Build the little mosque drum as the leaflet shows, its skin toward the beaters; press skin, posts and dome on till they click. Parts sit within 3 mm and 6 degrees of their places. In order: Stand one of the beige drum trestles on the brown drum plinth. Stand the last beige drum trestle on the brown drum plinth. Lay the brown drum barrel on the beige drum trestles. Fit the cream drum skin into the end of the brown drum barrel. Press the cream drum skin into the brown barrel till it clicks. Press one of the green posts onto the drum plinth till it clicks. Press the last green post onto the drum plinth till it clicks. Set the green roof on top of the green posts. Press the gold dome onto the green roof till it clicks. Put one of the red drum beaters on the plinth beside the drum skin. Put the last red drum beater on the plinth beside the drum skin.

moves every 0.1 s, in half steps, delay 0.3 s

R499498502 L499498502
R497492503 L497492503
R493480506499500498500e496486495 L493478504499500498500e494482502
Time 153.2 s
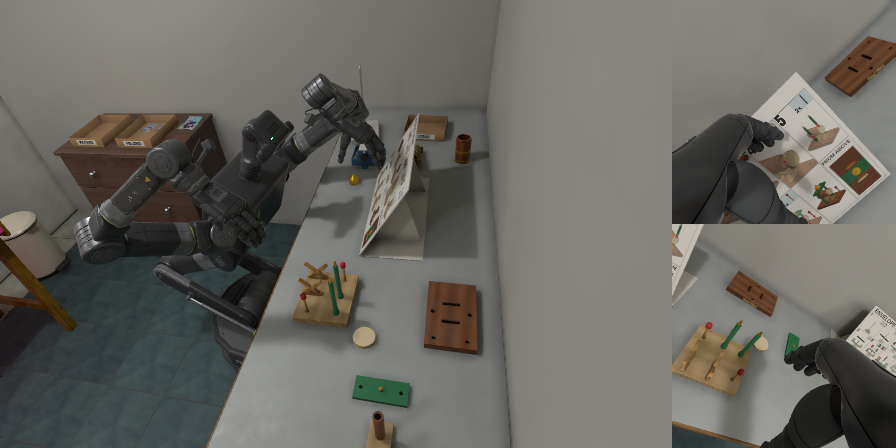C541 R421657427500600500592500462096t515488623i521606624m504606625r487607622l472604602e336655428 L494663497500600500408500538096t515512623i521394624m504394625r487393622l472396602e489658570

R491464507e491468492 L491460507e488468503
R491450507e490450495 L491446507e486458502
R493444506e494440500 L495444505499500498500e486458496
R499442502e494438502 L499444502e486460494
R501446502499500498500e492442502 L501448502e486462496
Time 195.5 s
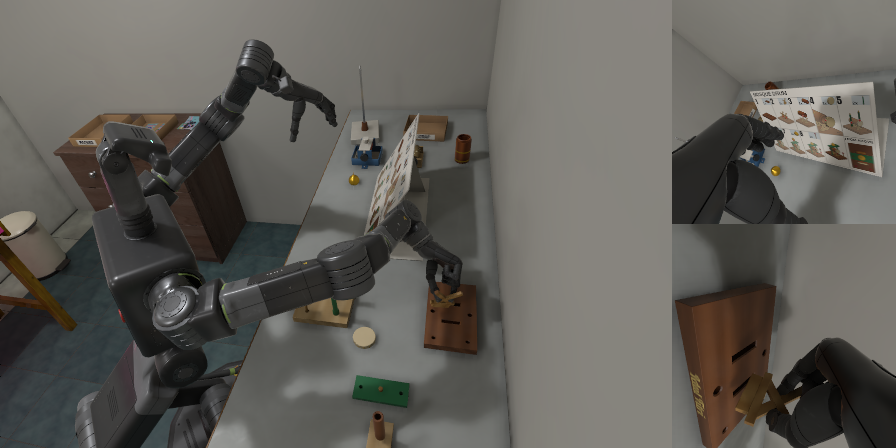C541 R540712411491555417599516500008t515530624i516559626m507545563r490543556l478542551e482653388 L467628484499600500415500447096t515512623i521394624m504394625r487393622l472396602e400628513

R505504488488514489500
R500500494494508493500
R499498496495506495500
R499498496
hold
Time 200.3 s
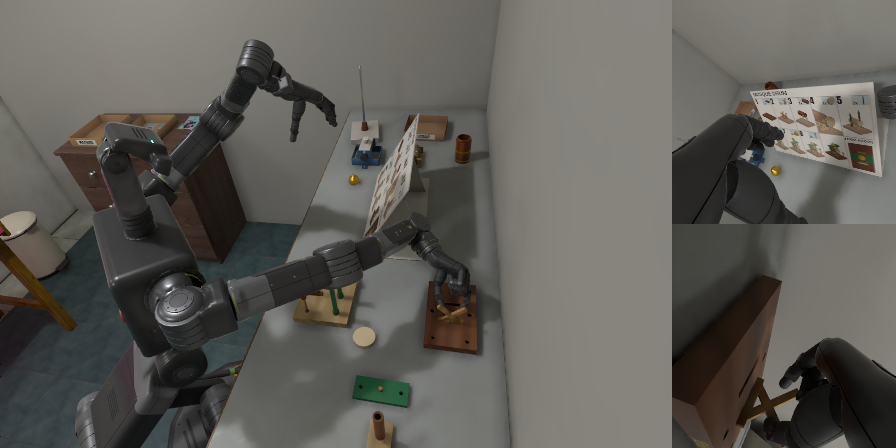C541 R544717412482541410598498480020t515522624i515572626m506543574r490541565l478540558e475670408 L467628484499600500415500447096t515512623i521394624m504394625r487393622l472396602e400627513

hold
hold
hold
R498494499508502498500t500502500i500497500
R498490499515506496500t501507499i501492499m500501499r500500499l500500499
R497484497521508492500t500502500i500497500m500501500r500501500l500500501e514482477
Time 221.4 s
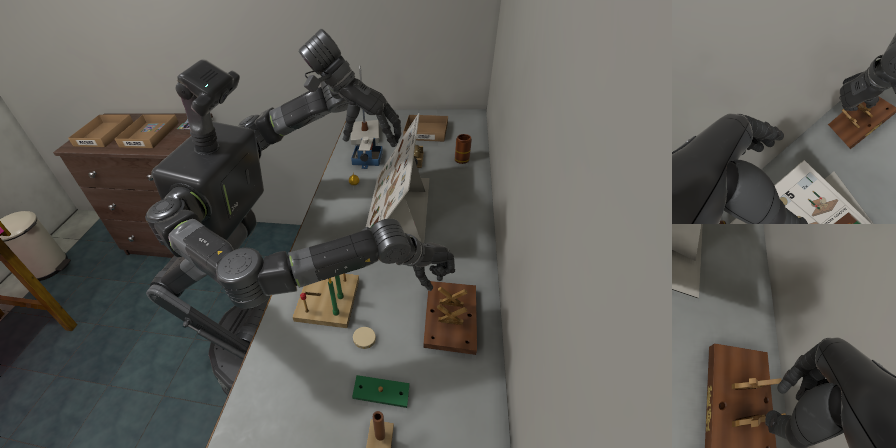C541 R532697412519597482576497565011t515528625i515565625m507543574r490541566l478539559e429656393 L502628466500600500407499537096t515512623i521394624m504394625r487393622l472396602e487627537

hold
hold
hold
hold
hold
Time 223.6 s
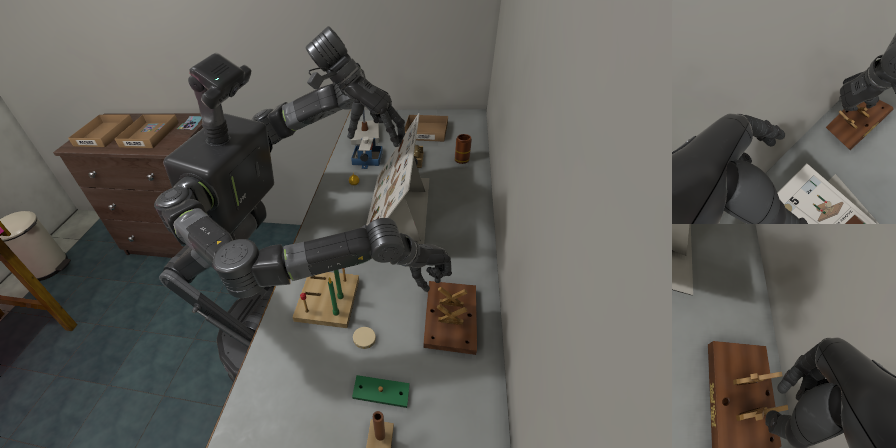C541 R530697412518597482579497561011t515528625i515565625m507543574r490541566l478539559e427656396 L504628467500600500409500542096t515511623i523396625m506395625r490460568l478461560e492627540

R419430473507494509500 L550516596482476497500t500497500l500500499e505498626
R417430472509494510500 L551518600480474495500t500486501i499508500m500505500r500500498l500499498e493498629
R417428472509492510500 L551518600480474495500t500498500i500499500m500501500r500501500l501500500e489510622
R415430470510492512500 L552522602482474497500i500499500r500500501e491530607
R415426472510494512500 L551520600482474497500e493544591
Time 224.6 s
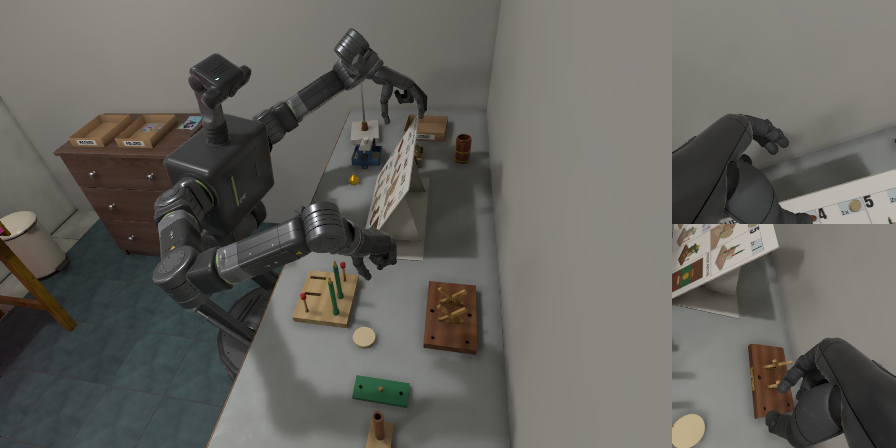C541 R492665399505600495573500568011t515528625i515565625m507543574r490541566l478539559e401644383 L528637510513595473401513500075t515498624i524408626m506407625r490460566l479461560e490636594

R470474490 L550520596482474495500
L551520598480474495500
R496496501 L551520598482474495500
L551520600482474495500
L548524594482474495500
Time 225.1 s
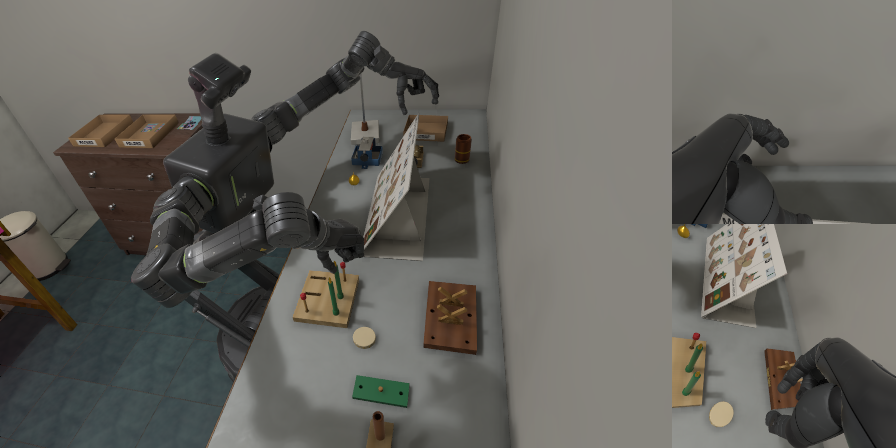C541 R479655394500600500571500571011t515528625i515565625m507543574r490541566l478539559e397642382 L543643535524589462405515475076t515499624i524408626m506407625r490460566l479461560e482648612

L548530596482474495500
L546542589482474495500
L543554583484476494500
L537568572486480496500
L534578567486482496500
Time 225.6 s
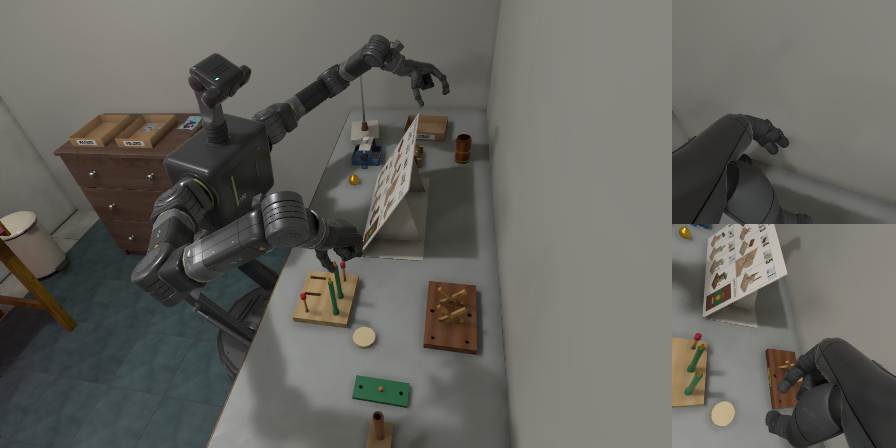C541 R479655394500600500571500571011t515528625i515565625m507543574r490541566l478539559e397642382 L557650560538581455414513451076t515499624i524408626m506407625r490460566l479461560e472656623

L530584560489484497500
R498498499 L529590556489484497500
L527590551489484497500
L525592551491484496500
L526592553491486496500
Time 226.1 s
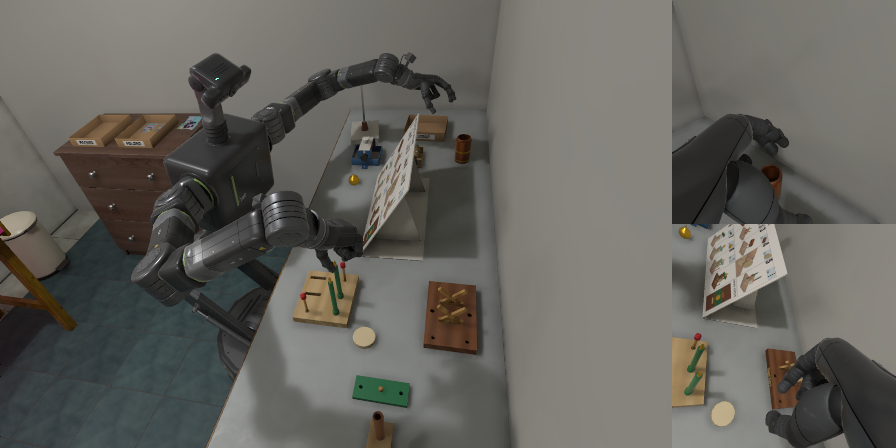C541 R479655394500600500571500571011t515528625i515565625m507543574r490541566l478539559e397642382 L568672580549573452425508435076t515499624i524408626m506407625r490460566l479461560e463660630

L526590553491486496500
L525590551489486497500
L525586549489486497500
L520570540493488498500
L513552530496490499500
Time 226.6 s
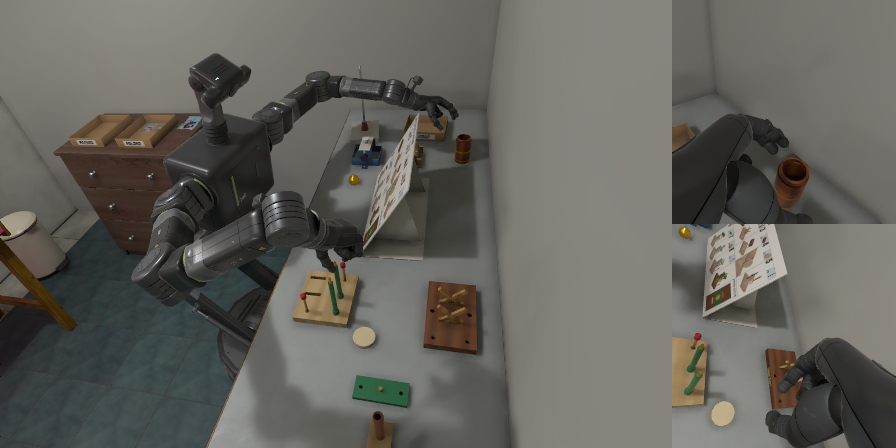C541 R479655394500600500571500571011t515528625i515565625m507543574r490541566l478539559e397642382 L575694592556568453433504426076t515499624i524408626m506407625r490460566l479461560e461662631

L507526517498494499500
L502508506
hold
hold
hold
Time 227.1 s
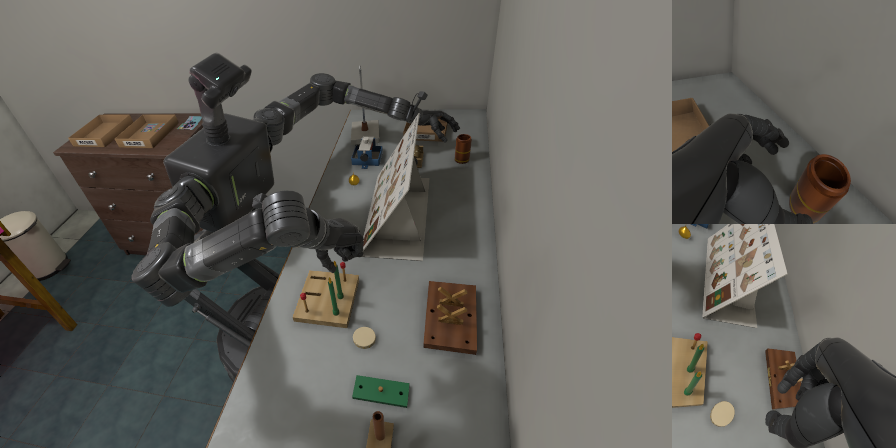C541 R479655394500600500571500571011t515528625i515565625m507543574r490541566l478539559e397642382 L580709600561564453439500421076t515499624i524408626m506407625r490460566l479461560e463664630

hold
L496494499
R498500499 L496492499
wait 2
L499498496
L508510485
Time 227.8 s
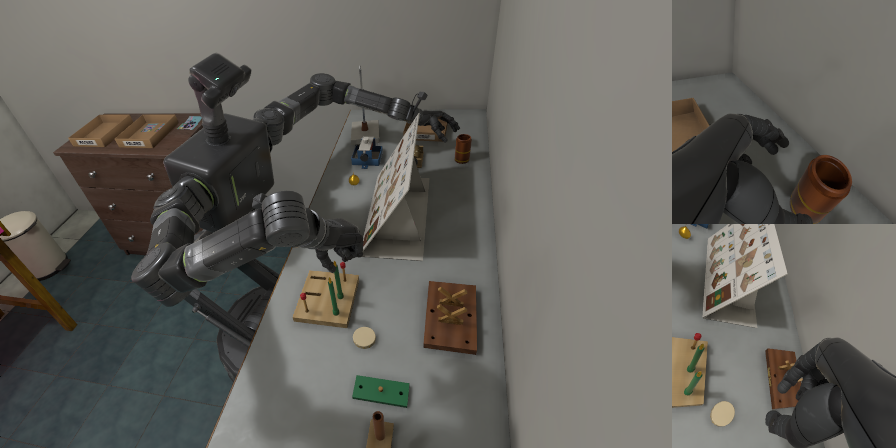C541 R479655394500600500571500571011t515528625i515565625m507543574r490541566l478539559e397642382 L580708600561565454439500421076t515499624i524408626m506407625r490460566l479461560e463664630

L518526474e530508481
L530538468e540510472
L538538466t500497500i500501500m500503500
R498498499 L535536469t500495500i500504500m500505500
L527528478t500495500
L513512488t500495500i500504500m500505500
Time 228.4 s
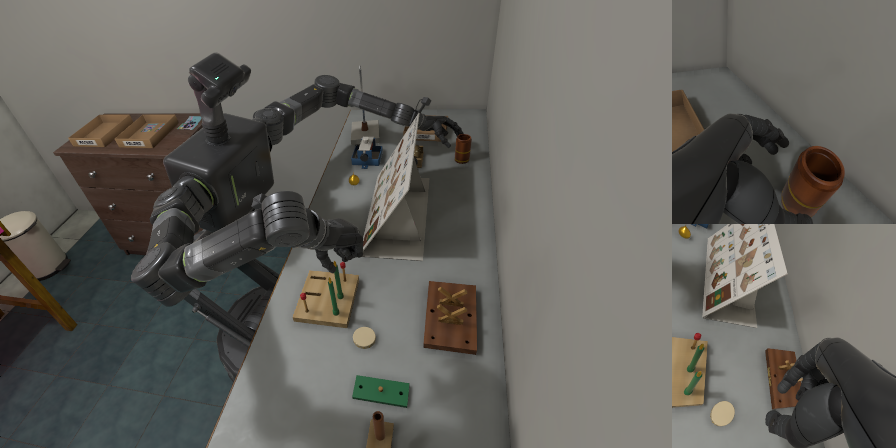C541 R479655394500600500571500571011t515528625i515565625m507543574r490541566l478539559e397642382 L585715595561565454439500421076t515499624i524408626m506407625r490460566l479461560e470667624

R496498499 Lt500495500i500504500m500505500
L498496499t500495500i500504500m501505500
Lt500495500i500504500m501505500
Lt500496500i500504500m500505500
Lt500496500i500504500m500505500
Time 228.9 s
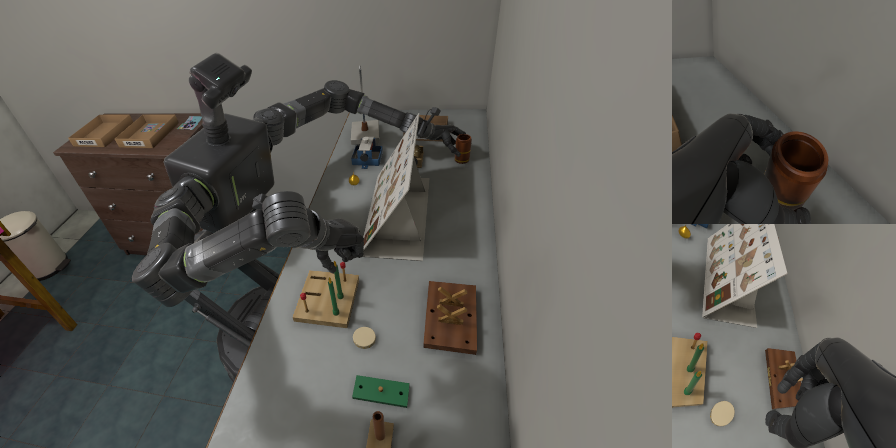C541 R479655394500600500571500571011t515528625i515565625m507543574r490541566l478539559e397642382 L590720591561564454439500421060t515490624i524415626m506416625r490460566l479461560e474669620

Lt500501500i500505500m500501500
Li500505500
Li500505500
L498484501t500492499i500502499m500504499r500500499l500499499
L498462501t501483498i499505499m500507498r500500497l500500498
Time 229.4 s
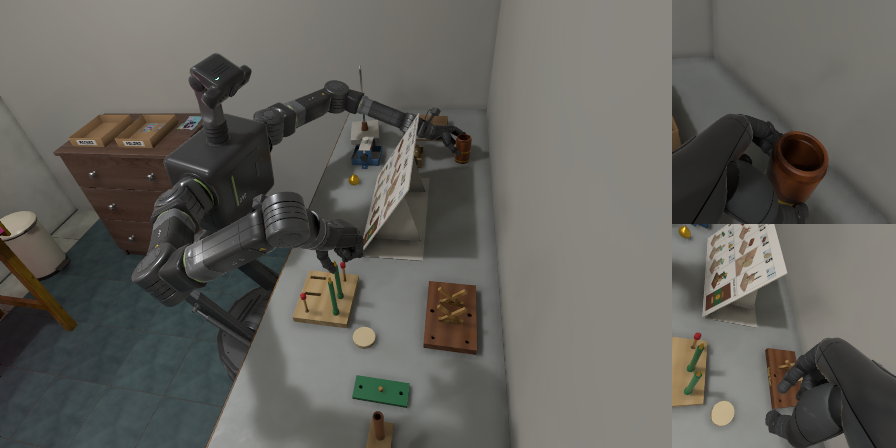C541 R479655394500600500571500571011t515528625i515565625m507543574r490541566l478539559e397642382 L590720591561565454439500421053t515488624i524420626m507420626r490460566l479461560e475669620

L500436506501498498500t502477497i499508499m499510498l501500497
L504418515503492495500t502479497i499509499r500500497l501500497
L510406528507488494500t502479497i499511499m500511498r500500497
L515400537510484493500r500500497l500500497
L517398543512482490500r500500497
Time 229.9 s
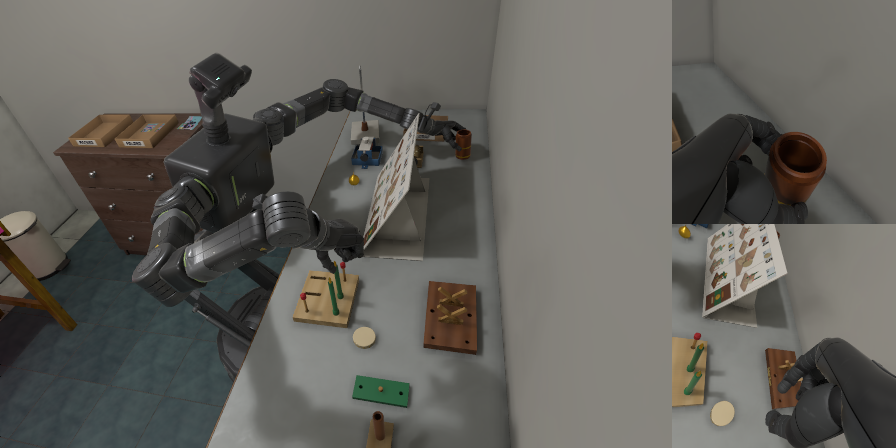C541 R479655394500600500571500571011t515528625i515565625m507543574r490541566l478539559e397642382 L590712592562564455440501420050t515486624i524421625m506421625r490460564l479461557e473666622

L518398543514482490500e512482490
L518398543514482490500r500499497l500499498e515480487
L518394543512482490500e516480485
L517402543512482490500e522484481
L518400541512482490500r500499498l500499499e524482476
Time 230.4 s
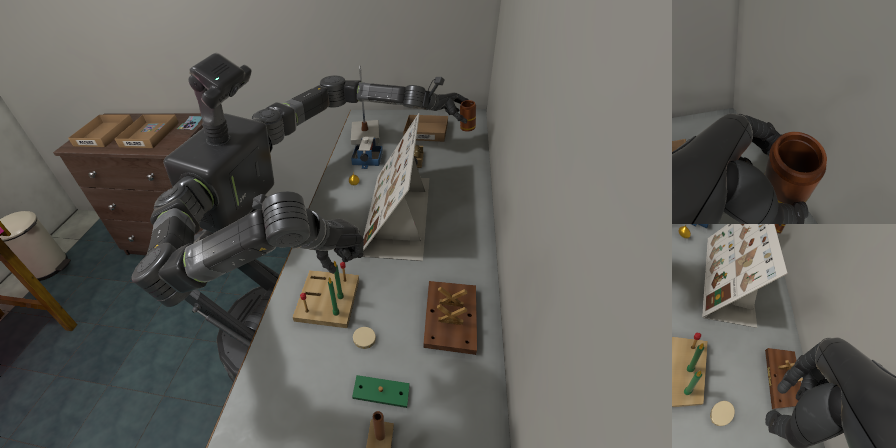C541 R479655394500600500571500571011t515528625i515565625m507543574r490541566l478539559e397642382 L595686603572563471453513413050t515486624i523422626m507421625r490460560l479461554e475662621

L514416535510484491500e519480480
L509434524508488491500e516484483
L504458515505492495500r499499499l500499499
hold
L497494503
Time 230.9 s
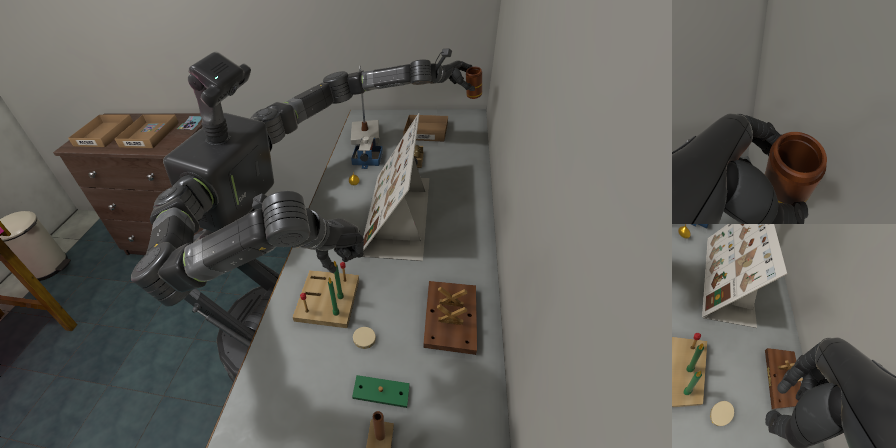C541 R479655394500600500571500571011t515528625i515565625m507543574r490541566l478539559e397642382 L601663615580559488468525409050t515486624i523422626m507421625r490458556l478459552e479657616

L498496499502500499500
L498496499
B500499500
B501493501
B504482502
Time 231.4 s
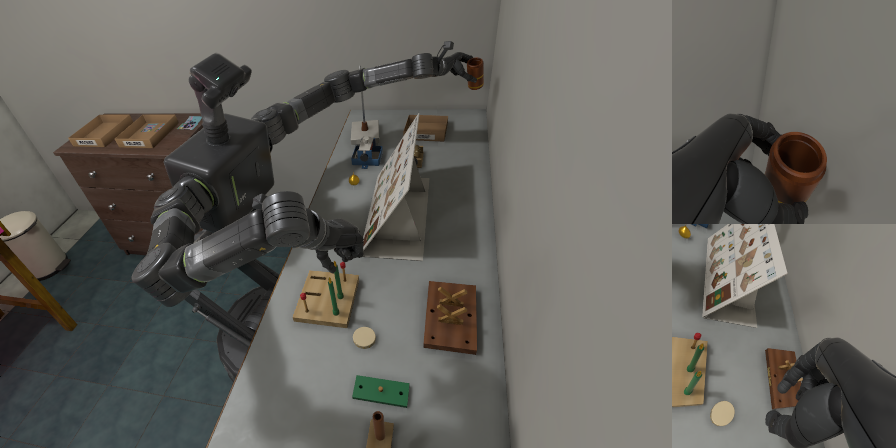C541 R479655394500600500571500571011t515528625i515565625m507543574r490541566l478539559e397642382 L601659616581558491471527408050t515486624i523422626m507421625r490458556l478458551e480657615

B506470504
B508459505
B510449506
B512442507
B512439508
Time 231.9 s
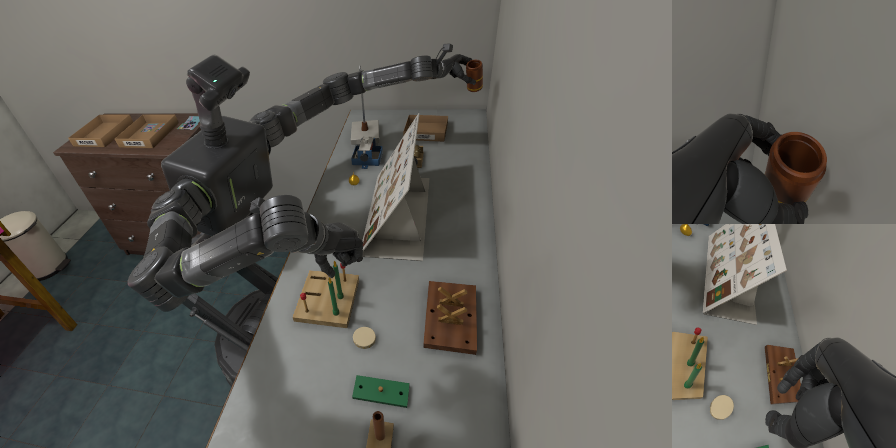C541 R478655386500600500570500571011t515528625i515565625m507543574r490541566l478539559e395642370 L598660609581558492471527408050t515486624i523422626m507421625r490458556l478458551e476657604

B512440507
B512440507
B511446507
B509453506
B507462504
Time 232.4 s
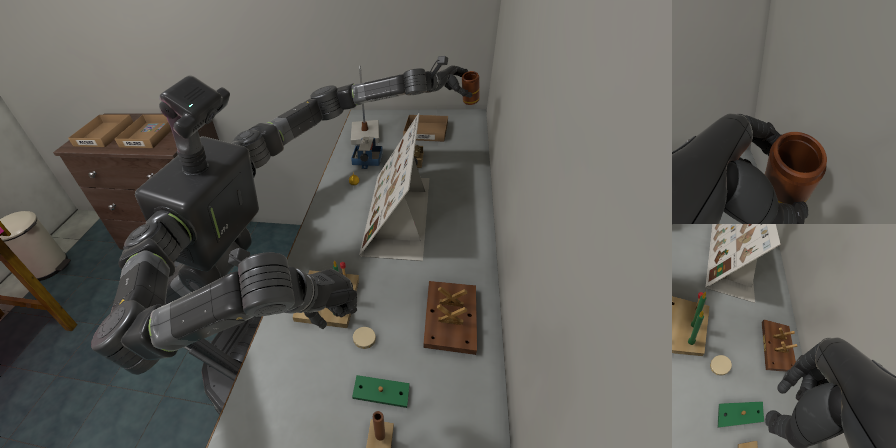C541 R474655356500600500568500573011t515528625i515565625m507543574r490541566l478539559e392642339 L588659582581558494474527407050t515486624i523422626m507421625r490458556l478458551e466657575

B505474503
B503487502
hold
hold
Lt500479496r500499500
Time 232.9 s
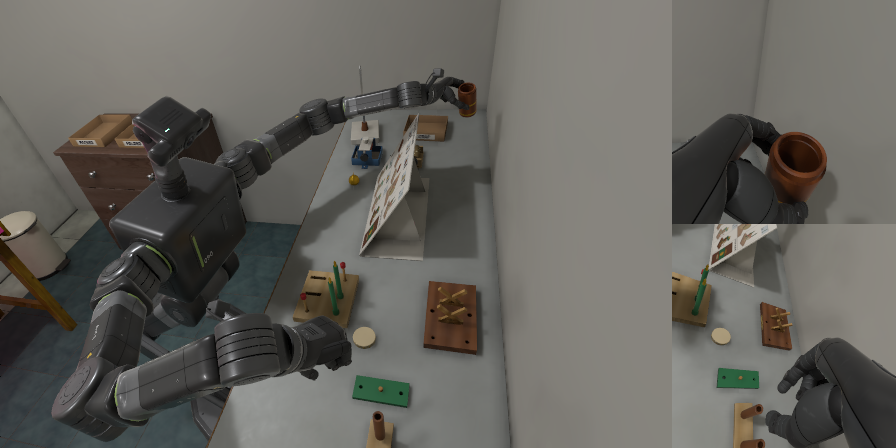C541 R472655336500600501567499574011t515528625i515565625m507543574r490541566l478539559e390642321 L582658564581558496476528407050t515486624i523422626m507422625r490458556l478458551e461657558

hold
hold
hold
hold
hold
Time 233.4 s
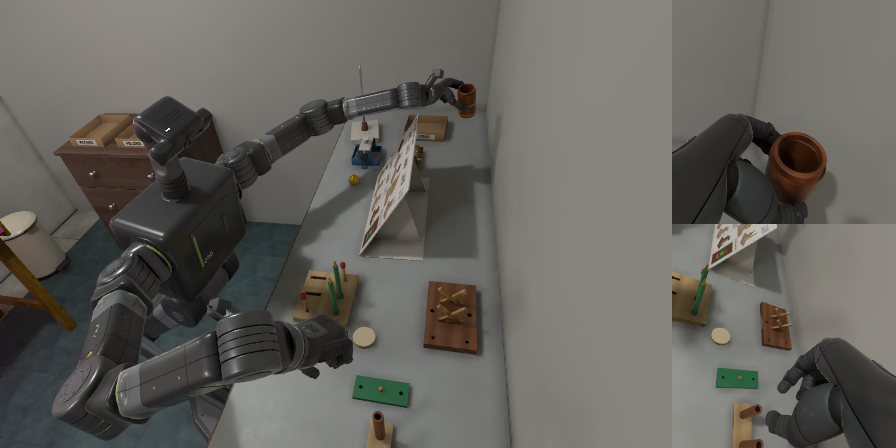C541 R472655337500600500567500574011t515528625i515565625m507543574r490541566l478539559e390642321 L582659566581558496476527407050t514486624i523422626m507421625r490457556l478458551e461657558

L491500476505504503500t503479497
L485502446512508507500
L478504417520512513500
L475506399525514516500
L472508389528516517500
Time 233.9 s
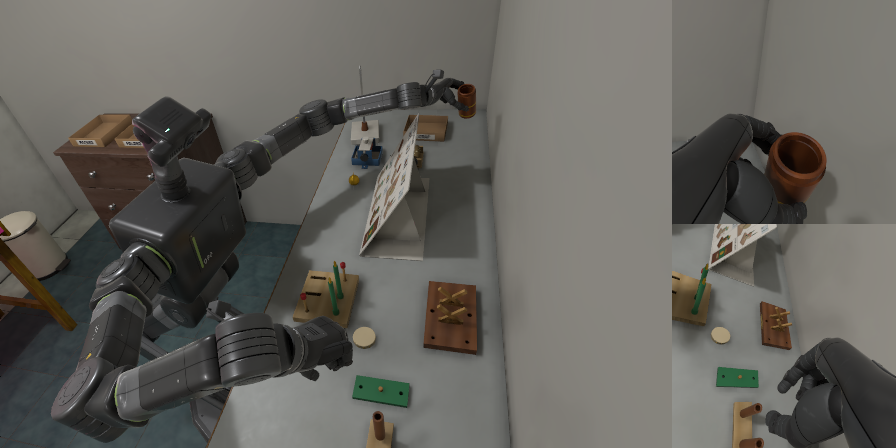C541 R472655337500600500567500574011t515528625i515565625m507543574r490541566l478539559e391642321 L581660562580559496473529408050t515486624i523422626m507421625r490457556l478458551e461657559

L472510387528516517500e518492482
L471512385530516518500e521488477
L471510385528516519500e523486473
L473510385528518519500
L473510385528518517500
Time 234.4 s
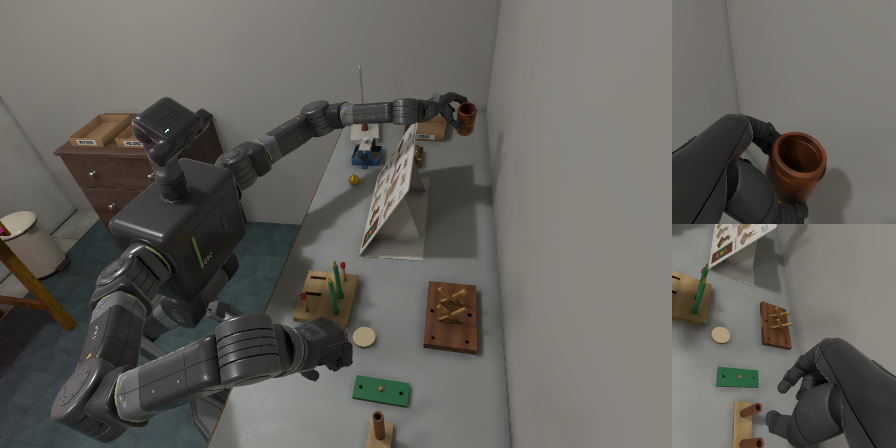C541 R472655337500600500567500574011t515528625i515565625m507543574r490541566l478539559e391642321 L575663536571571501457544421050t515486624i523422626m507422625r490457556l478458551e464656555

L471512385528516517500
L471512384528516517500e536486446
R498498499 L471510385528516519500e537482440
L471510385528516519500e537484433
L471512385528516519500e535484427
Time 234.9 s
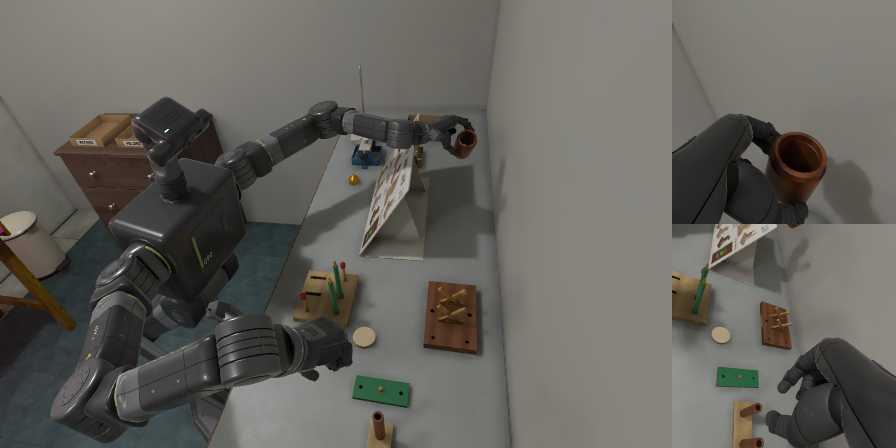C541 R472655337500600500567500574011t515528625i515565625m507543574r490541566l478539559e390642321 L568667506560579511439554442050t515486624i523422626m507422625r490457556l478458551e472654544

L473512385528518517500e533480420
L471510385528518517500
L471514385528516517500
L471518385528516517500
L472524389528516517500e517492401
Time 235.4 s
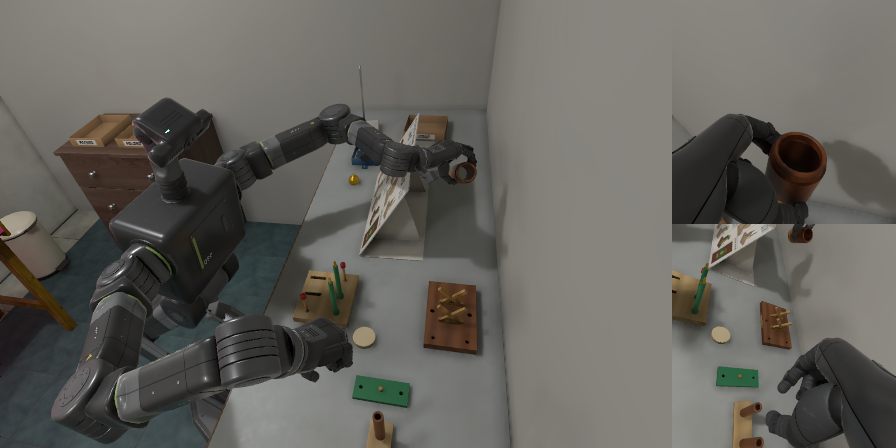C541 R472655337500600500567500574011t515528625i515565625m507543574r490541566l478539559e390642321 L560671477549584524423555467050t515486624i523422626m507422625r490457556l478458551e481649525

L473532391528516517500e511494401
L474538393525516516500e506500398
L473548399525516516500
L474556403523514514500
L475564407523514514500t500479496i500510498
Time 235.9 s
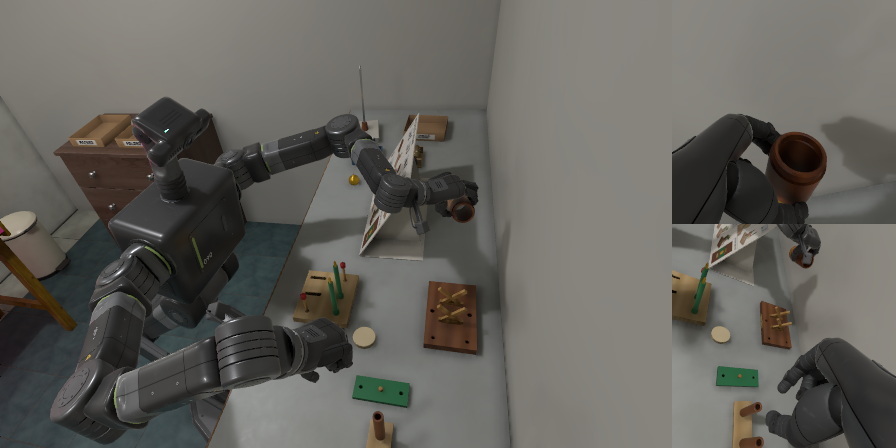C541 R472655337500600500567500574011t515528625i515565625m507543574r490541566l478539559e390642321 L553678448541583539412547492050t515486624i523422626m507422625r490457556l478458551e485648500

L478566409523514514500
L477564413523514514500
L476562417520514513500e470532403
L481548435515510510500
L487532454510508505500
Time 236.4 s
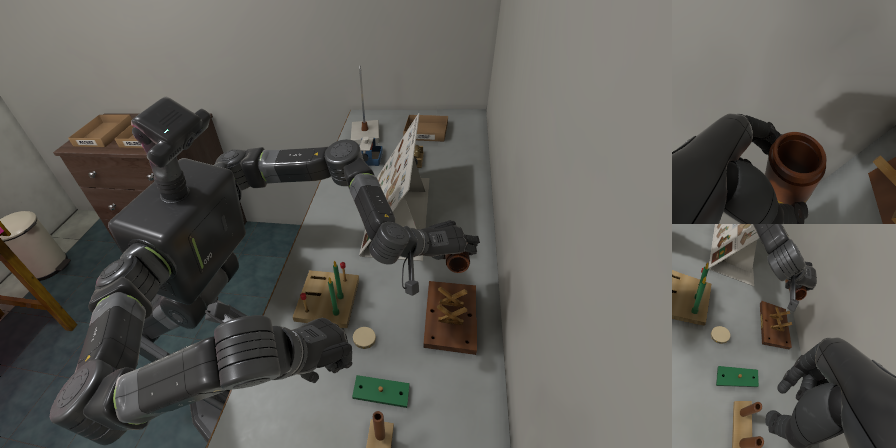C541 R472655336500600500567500574011t515528625i515565625m507543574r490541566l478539559e390642321 L547694423535578552407534512050t515486624i524422625m507422625r490457556l478458551e482656474

L493516477505504503500
hold
hold
Lt502479497m499511497
hold
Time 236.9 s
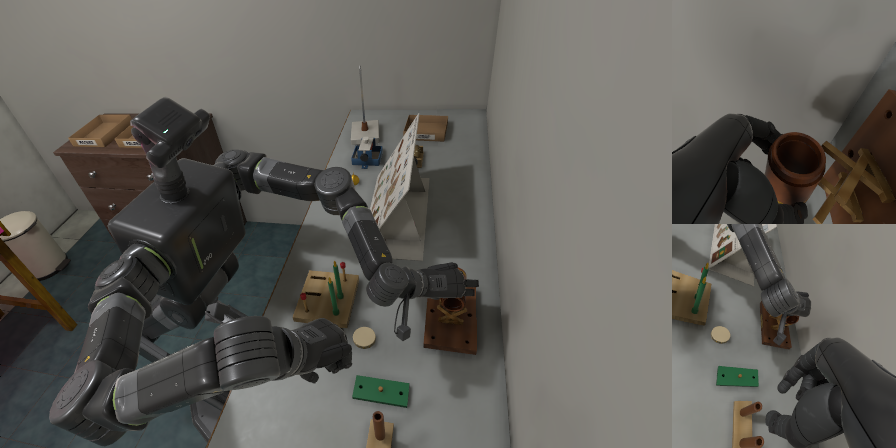C541 R472655336500600500567500574011t515528625i515565625m507543574r490541566l478539559e390642321 L544704410534574558406525522050t515486624i524422625m507422625r490457556l478458551e476660461

hold
hold
L500498506
hold
hold
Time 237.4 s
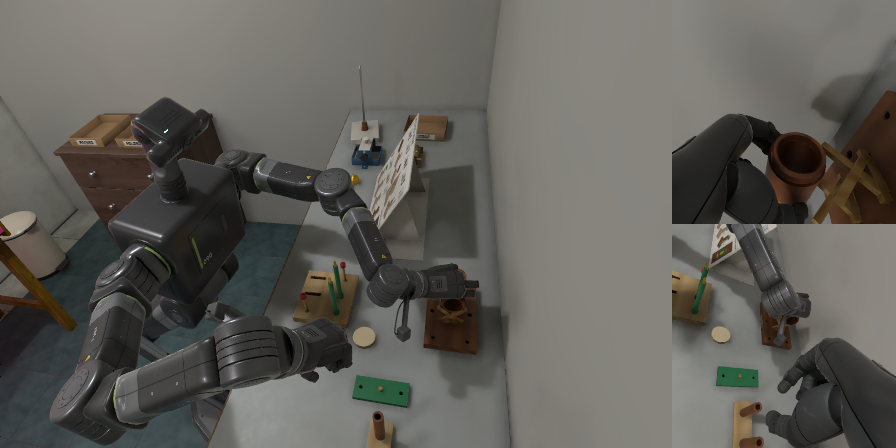C541 R472655337500600500567500574011t515528625i515565625m507543574r490541566l478539559e390642321 L544704410534574558406526522050t515487624i524422625m506422625r490457556l478458551e476660461

hold
L497504503506498498500e494518485
L496510501510496497500e488528472
L496514499512494497500e481530464
L498510499512494497500e477524465
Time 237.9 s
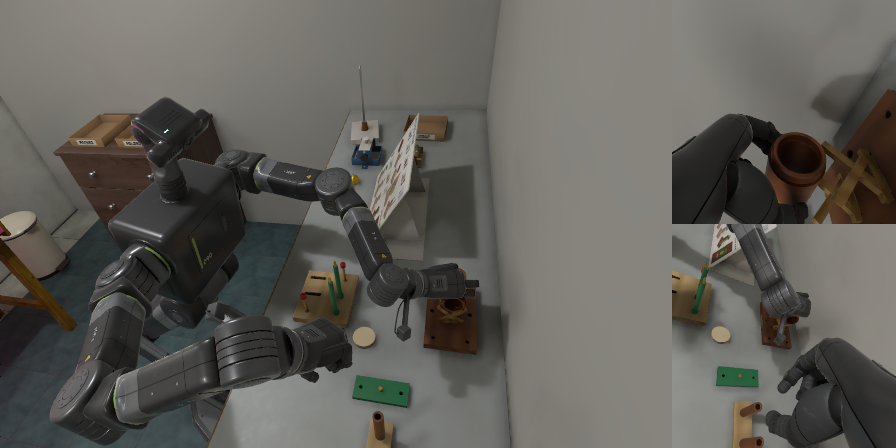C541 R472655337500600500567500574011t515528625i515565625m507543574r490541566l478539559e390642321 L544704410534574558406526522050t515487624i524422625m506422625r490457556l478458551e476661461

L496516501e485524475
L497518503e492522488
L497512505
L499502504
hold
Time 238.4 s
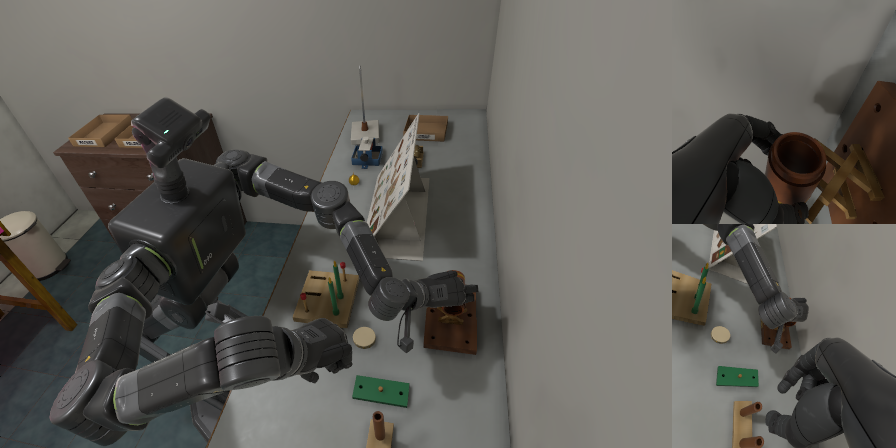C541 R472655336500600500567500574011t515528625i515565625m507543574r490541566l478539559e390642321 L543708410532568566405526520050t515487624i524422625m506422625r490457556l478458551e473668455

hold
hold
hold
Lt502483498i499507499m500508498
Lt501494500i500502500m500503500
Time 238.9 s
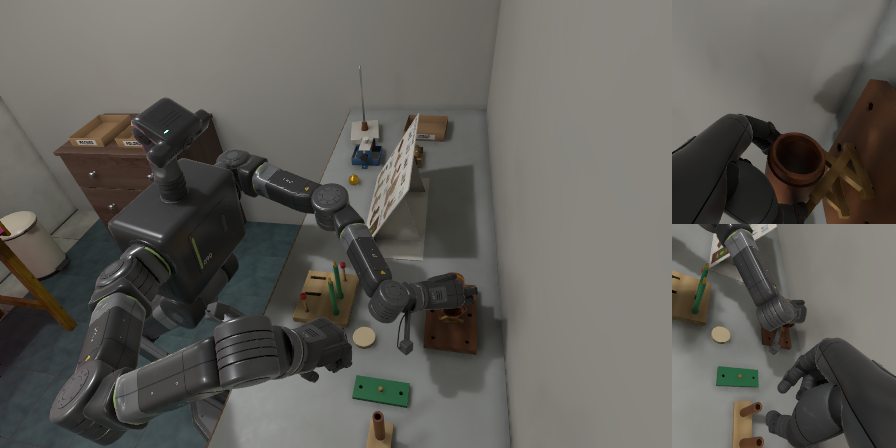C541 R472655337500600500567500574011t515528625i515565625m507543574r490541566l478539559e390642321 L543709410533568566406526520049t515487624i524423625m506422625r490457556l478458551e473668456

Lt500501500i500499500m500499500
Lt500501500i500499500m500499500
Lt500502500i500498500m500498500
Lt500502500i500498500m500498500
Lt500505500i500494500m500495500r500501501l500501501
Lt500506500i500492500m500493500r500500503
Li499494500r500501504l501502505
Lr500503504l501501503
L499494502r500502505l501502504
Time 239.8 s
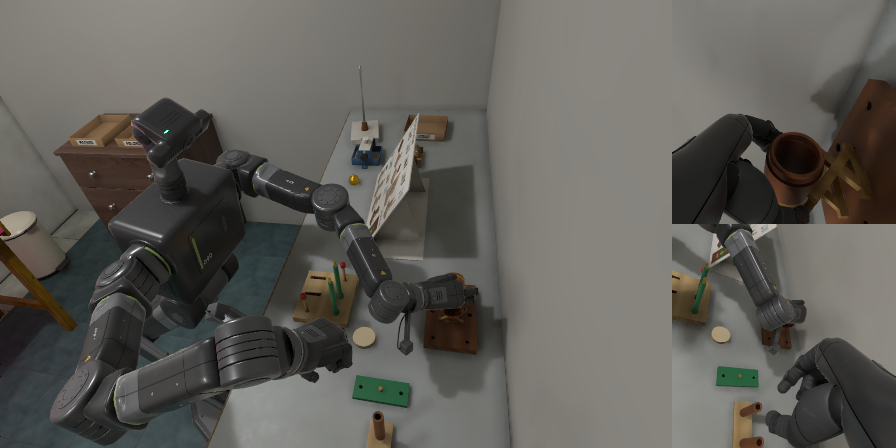C541 R472655337500600500567500574011t515528625i515565625m507543574r490541566l478539559e390642321 L543709410533568566406526520065t515494624i524413625m506414625r490457558l478459552e473668456

L495482504r500500504l501501504
L491466505r500500504e505496505
L487452506t500499500r500500502l500500503
L485446506r500500502
L490450507r500500501
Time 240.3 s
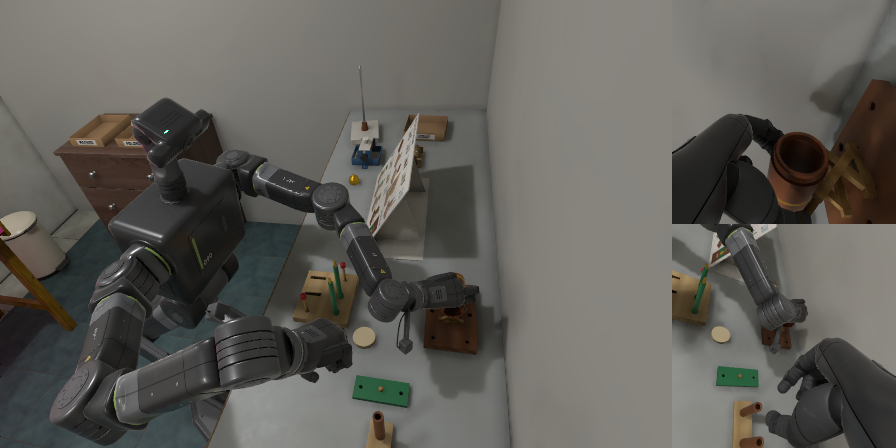C541 R472655336500600500567500574011t515528625i515565625m507543574r490541566l478539559e390642321 L543706410533568566406526520068t515495624i524412625m506412625r490459564l479461558e474667457

L491462505
L493478504
hold
hold
hold
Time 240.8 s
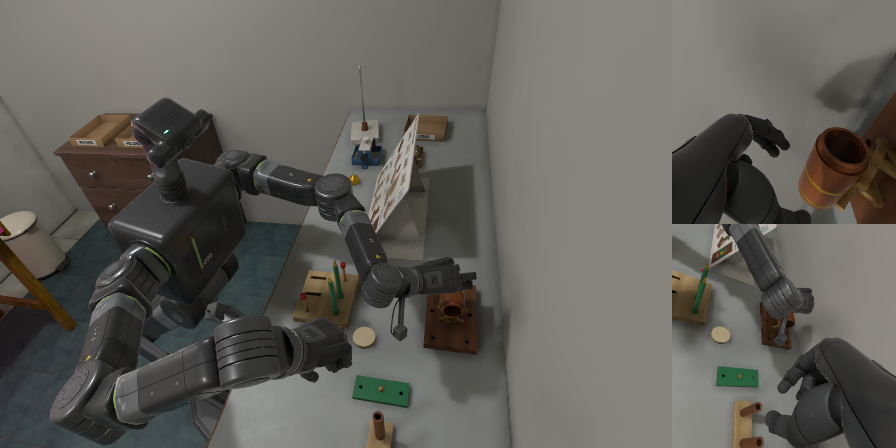C541 R472655337500600500567500574011t515528625i515565625m507543574r490541566l478539559e390642321 L540696411533568566406526520067t515495624i524412625m506412625r490460566l478461560e476663459

R502514520497500497500t500494500i500506500 L494486514495502504500
R505532540493498491500t500489500i500511500 L485472527488504508500
R507554560488498487500t500484500i500516500 L477454544481506514500
R511564574487498483500t500483500i500517500 L473446551478508517500
R511574580486498481500t500484500i500515500 L468440557474510518500
R512576580484498482500e492522494 L467438559472510518500
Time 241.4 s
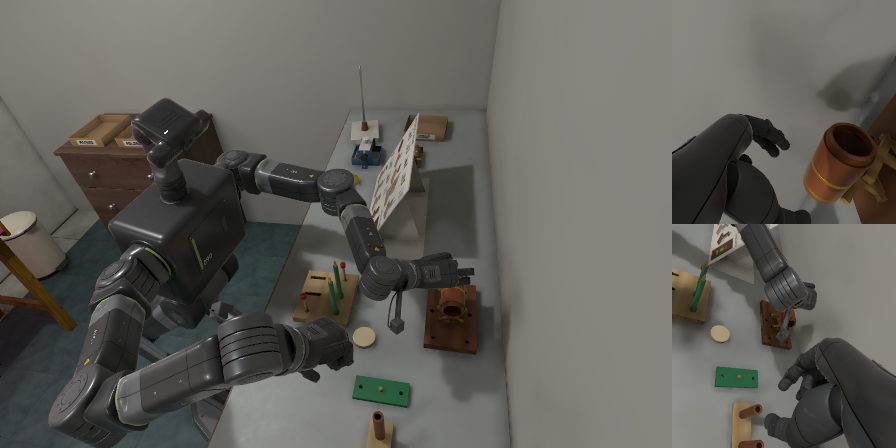C541 R473660341504600497566500575023t515521625i515573625m507544574r490541566l478539559e388645319 L538692414532573561405524521067t515495624i524412625m506412625r490460566l478461560e480660469

R513578582484498480500e497518497 L467436559473510520500
R513578582486496479500e506516500 L468436561473510520500
R513580582486496481500e518518503 L467438559471510521500
R513578582484498482500e529522506 L469438559471510521500e500486581
R513580582484498480500e541526511 L470438561473510520500e494474581
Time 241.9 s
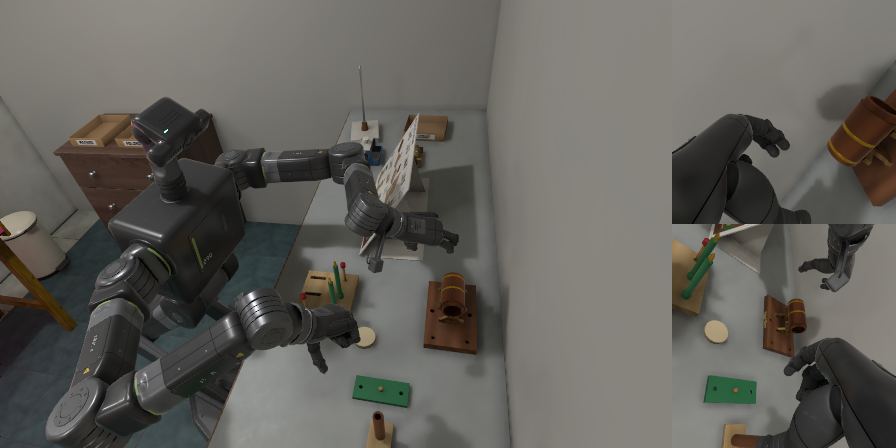C541 R478680361520596483565500576050t515502625i515591625m507544574r490541566l478539559e386651318 L530678427523589540404514525067t515495624i524412625m506412625r490460566l478461560e486655494

R513578582484496480500 L470436561473510520500e490474580
R513576582484496480500 L468442557473510520500e487486572
R513578582484496480500 L471446552474510518500
R514576577486498481500 L478458540481508514500
R512570571486498481500 L485470527486506510500
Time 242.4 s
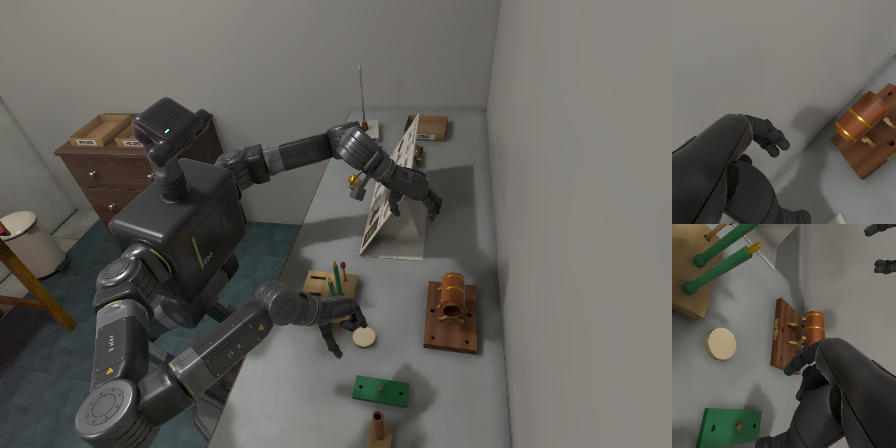C541 R482700381537588471563500578050t515502625i515591625m507544574r490541566l478539559e397658321 L522663441509599514405504532067t515495624i524412625m506412625r490460566l478461560e484651515

R508558558489498484500 L490484515
R505540540490498488500 L495492505
R502518520
R500504506
hold
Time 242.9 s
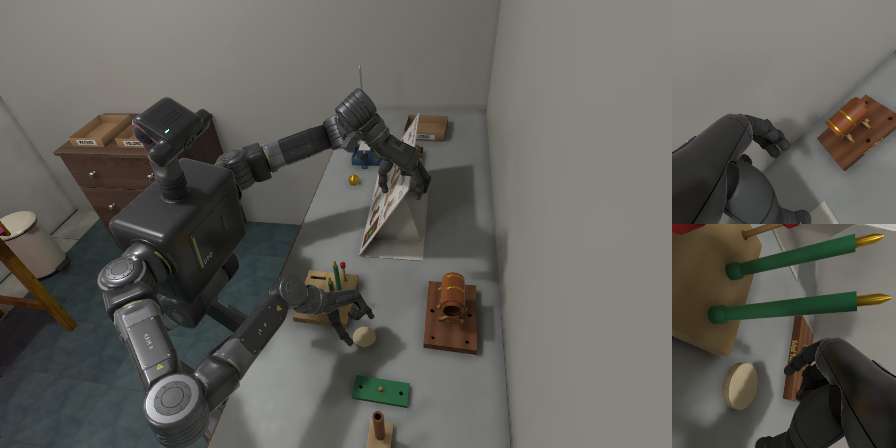C541 R486718399550578462561500579050t515502625i515591625m507544574r490541566l478539559e411671330 L517655449500600500407500537067t515495624i524412625m506412625r490460566l478461560e482651522

hold
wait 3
L495498497
hold
hold
hold
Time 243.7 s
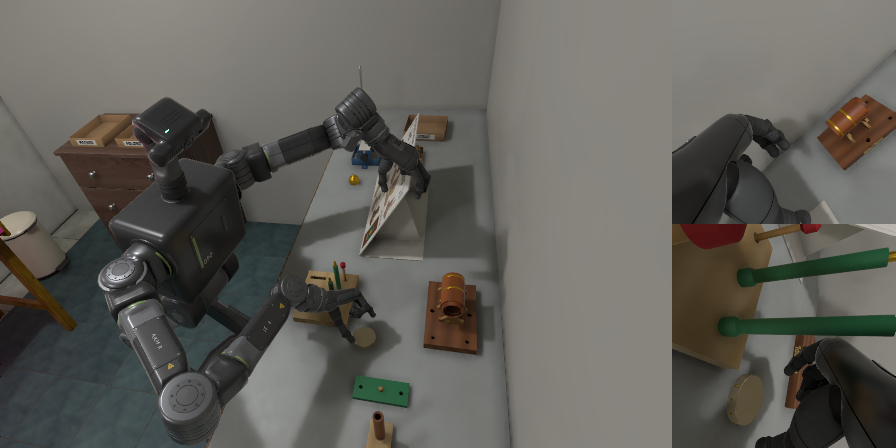C541 R486720401551577461561500579050t515502625i515591625m507544574r490541566l478539559e412672331 L517655449500600501407500537067t515495624i524412625m506412625r490460566l478461560e482651522

R498520499
R499540498t500501500i500497500
R499550498t500503500i500495500
R502542499i500495500
R500526500t500504500i500495500 L498498501
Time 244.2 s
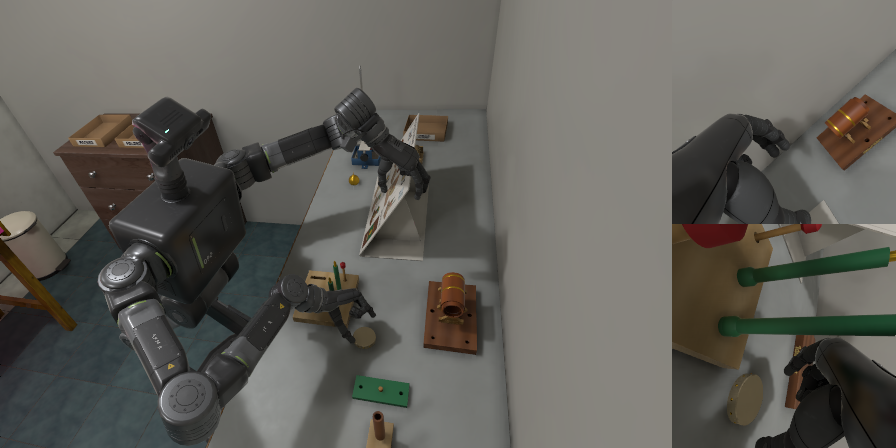C541 R486723400551577461561500579050t515502625i515591625m507544574r490541566l478539559e411675331 L517655448500600501407500537067t515495624i524412625m506412625r490460566l478461560e482651521

Rt500503500i500495500
Rt500503500i500495500
Rt500503500i500495500
Rt501503500i501495500
Rt501503500i501495500
